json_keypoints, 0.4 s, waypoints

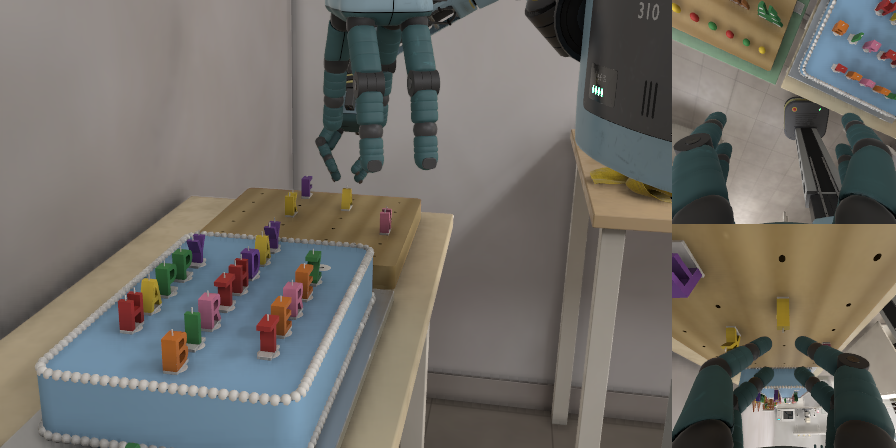R 311 -510 960, 24 54 -81, -92 40 0, 22, tips 19 -19 131, 19 19 131, -19 19 131, -19 -19 131. L 452 223 1185, 0 0 -100, 0 -100 0, 112, tips 19 66 131, 19 -66 131, -19 -66 131, -19 66 131. Base. Camera 603 815 1314, -19 -93 -31, -98 20 1
{"right": {"points": [283.0, -574.6, 1057.4, 330.6, -518.2, 960.5, 291.9, -501.3, 960.5], "thumb": [18.6, -19.5, 131.3], "index": [18.6, 18.9, 131.4], "middle": [-18.6, 19.0, 131.0], "ring": [-18.6, -19.0, 131.2]}, "left": {"points": [451.9, 223.3, 1304.9, 451.6, 157.5, 1184.8, 451.6, 289.2, 1184.9], "thumb": [18.6, 66.1, 131.0], "index": [18.6, -66.1, 131.0], "middle": [-18.6, -66.1, 131.0], "ring": [-18.6, 66.1, 131.0]}, "base": [0.0, 0.0, 0.000]}

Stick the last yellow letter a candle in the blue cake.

{"right": {"points": [284.3, -573.9, 1036.5, 332.0, -517.5, 939.6, 293.1, -500.5, 939.6], "thumb": [18.6, -19.5, 131.2], "index": [18.6, 18.8, 131.4], "middle": [-18.6, 18.7, 130.9], "ring": [-18.6, -18.8, 131.4]}, "left": {"points": [451.7, 223.5, 1304.9, 451.6, 157.6, 1184.9, 451.5, 289.3, 1184.9]}, "base": [-0.1, -0.1, 0.000]}
